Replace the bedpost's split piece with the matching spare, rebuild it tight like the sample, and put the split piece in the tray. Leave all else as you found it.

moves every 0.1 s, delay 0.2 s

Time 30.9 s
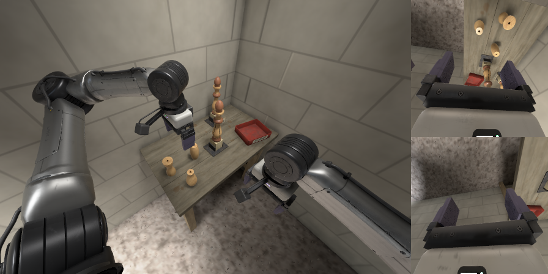C546 R541600291500600500439500579094e585566223 L478579328500600500439500579094e399549341 E552546

hold
R500498500 L500498500
R500492500e500492500 L500492500e500492500
R500485500e500484500 L500484500e500484500
R500478500e500479500 L500478500e500479500
R500474500e500477500 L500474500e501477500
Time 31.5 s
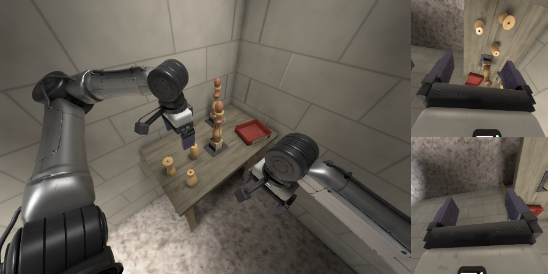C546 R541599291500600500439499579094e585565223 L478578328500600500439500579094e399548341 E552546

R500474500e500476500 L500475500e501476500
R500477500e500477500 L500478500e500477500
R500479500e500478500 L500479500e500478500
R500478500e500478500 L500477500e500478500
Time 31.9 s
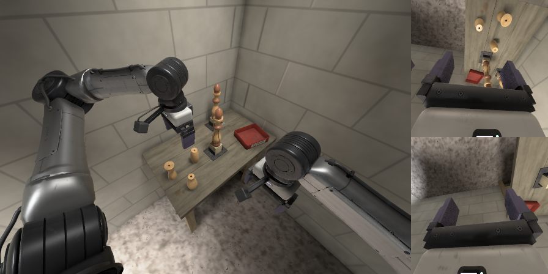C546 R541598291500600500439500579094e585565223 L478577328500600500439500579094e399548341 E552546

R500479500e500479500 L500479500e500479500
R500480500e500479500 L500480500e500480500
R500482500e500481500 L500482500e500481500
R500487500e500484500 L500487500e499483500
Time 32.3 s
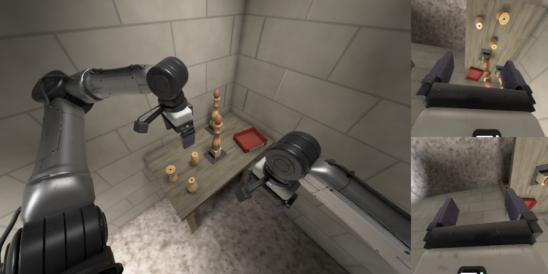C546 R541598291500600500439500579094e585566223 L478577328500600500439500579094e399549341 E552546

R500494500 L500494500e499490500
hold
hold
hold
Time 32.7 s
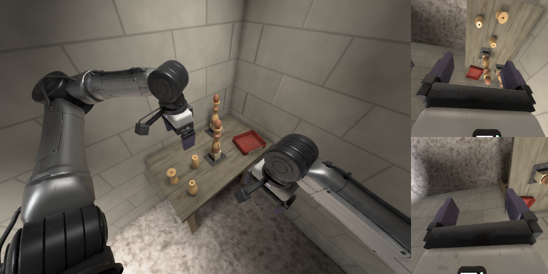C546 R541600291500600500439500579094e585566223 L478579328500600500439500579094e399549341 E552546

hold
hold
B502500504
B505500511
B509500520
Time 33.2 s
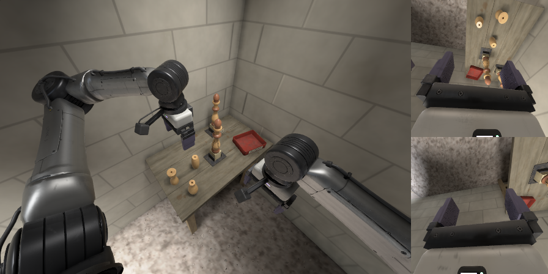C546 R541600291500600500439500579094e585566223 L478578328500600500439500579094e399548341 E552546

B514500529
B518500537
B522499545
B526498552
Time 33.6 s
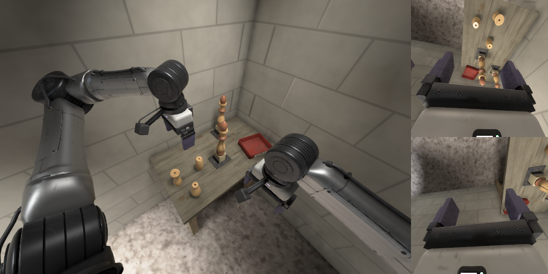C546 R541600291500600500439500579094e585566221 L478578328500600500439500579094e400548342 E552546

B530497558
B533495564
B536493569
B538490573
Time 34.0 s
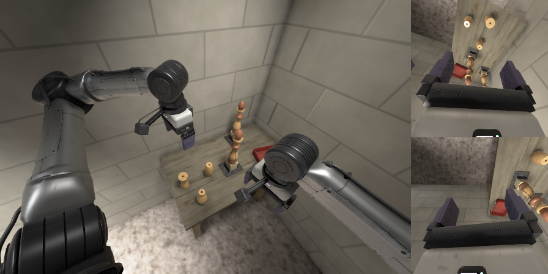C546 R541600291500600500439500579094e584566220 L478578328500600500439500579094e401549342 E552546

B540487577
B541485580
B541482581
B540479581
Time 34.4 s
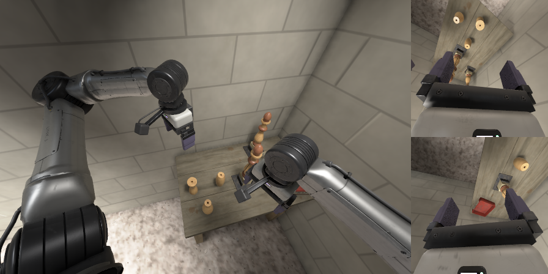C546 R541600291500600500439500579094e585566223 L478578328500600500439500579094e399549341 E552546

B539477582
B536475581
B533473578
B530473575
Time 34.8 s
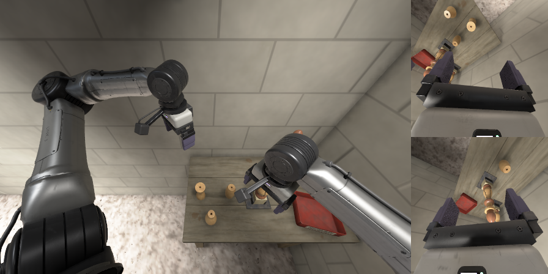C546 R541600291500600500439500579094e585566223 L478578328500600500439500579094e399549341 E552546

B527473571
B524474567
B520475561
B516477555
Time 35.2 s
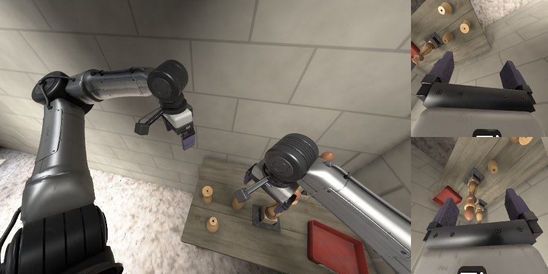C546 R541600291500600500439500579094e584566221 L478578328500600500439500579094e401549343 E552546

B513480548
B510483541
B507487532
B505490524
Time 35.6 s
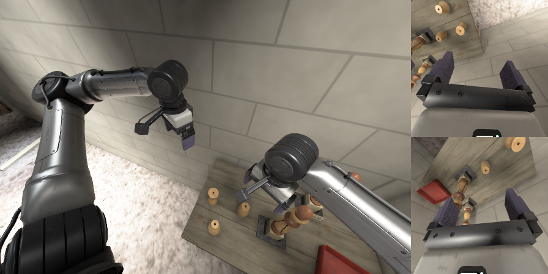C546 R541600291500600500439500579094e585566223 L478578328500600500439500579094e399549341 E552546

B503493516
B501497507
hold
hold
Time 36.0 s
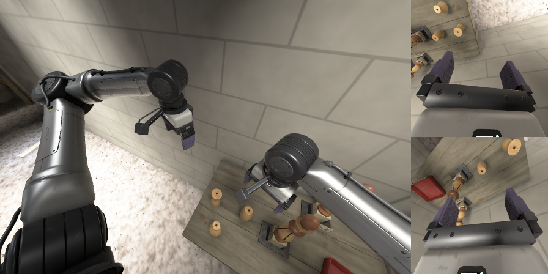C546 R541600291500600500439500579094e585566223 L478578328500600500439500579094e399548341 E552546

hold
hold
E495501
E476505
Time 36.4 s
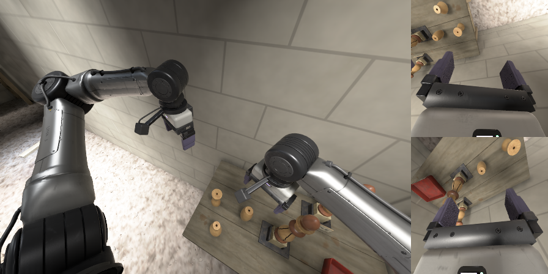C546 R541600291500600500439500579094e585566223 L478578328500600500439500579094e399548341 E552546

E445511
E411519
E383525
E367528
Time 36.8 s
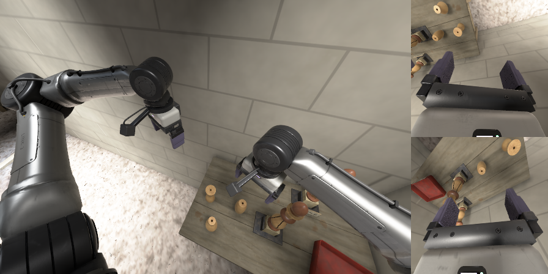C548 R532599297500600500429500570094e585565235 L465578325500600500429500570094e385548327 E544548

E365528
E377526
E403521
E438513
